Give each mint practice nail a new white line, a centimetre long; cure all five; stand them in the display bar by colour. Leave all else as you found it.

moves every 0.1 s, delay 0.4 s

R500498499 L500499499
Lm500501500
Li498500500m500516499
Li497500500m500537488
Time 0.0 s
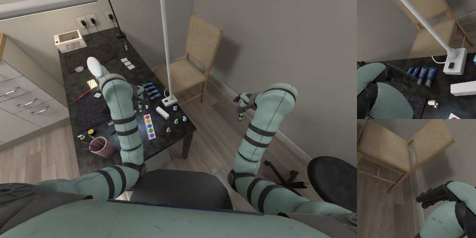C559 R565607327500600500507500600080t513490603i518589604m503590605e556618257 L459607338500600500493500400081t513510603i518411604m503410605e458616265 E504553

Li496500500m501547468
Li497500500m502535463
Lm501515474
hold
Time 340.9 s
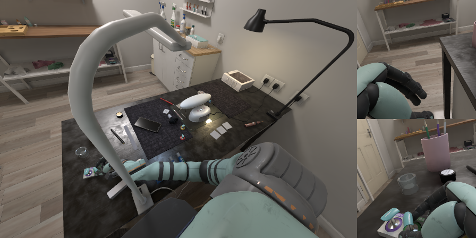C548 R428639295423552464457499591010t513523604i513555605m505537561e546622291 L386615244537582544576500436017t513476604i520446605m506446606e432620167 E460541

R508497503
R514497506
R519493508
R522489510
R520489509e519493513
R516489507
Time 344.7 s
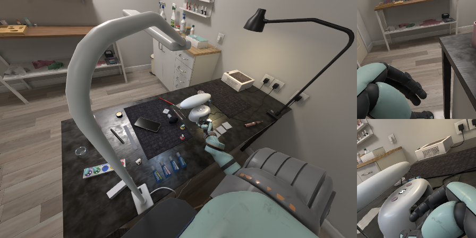C548 R546630365439536570575498566007t513525604i513553606m505537562e590614254 L386614244537582544576500436017t513476604i520446605m506446606e431620167 E460541

R507504504
R503501501500502500500
hold
R500499499
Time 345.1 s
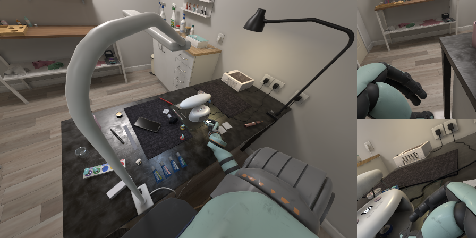C548 R560635374452534581586500551007t513525604i513553606m505537562e583619256 L386615244537582544577500436017t513476604i520446605m506446606e431620167 E460541

R499499500
R496500506
R493500512
R492501515
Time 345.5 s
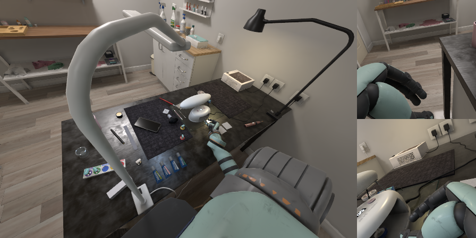C548 R562636375454534582587500549007t513525604i513553606m505537562e581620257 L386615244537582544577500436017t513476604i520446605m506446606e432620167 E460541

R491501515
R491500515
R492499515e495502516
R493499512e496501514
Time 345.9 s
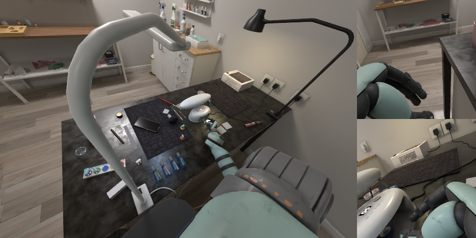C548 R560637378454534582587500549007t513525604i513553606m505537562e579621260 L386615244537582544577500436017t513476604i520446605m506446606e432620168 E460541

R494499510e495501511
R496499507e496501508
R498499504e498501506
R499499502e499501503
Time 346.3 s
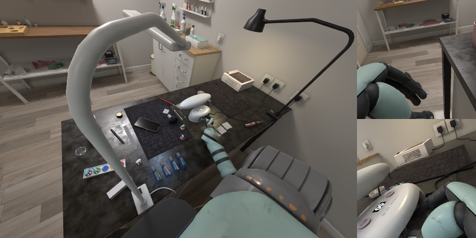C548 R556638385454534582587500549007t513525604i513553606m505537562e576622266 L386615244537582544576500436017t513476604i520446605m506446606e432620167 E460541

Re499500501
hold
hold
Rt500502500i501496500
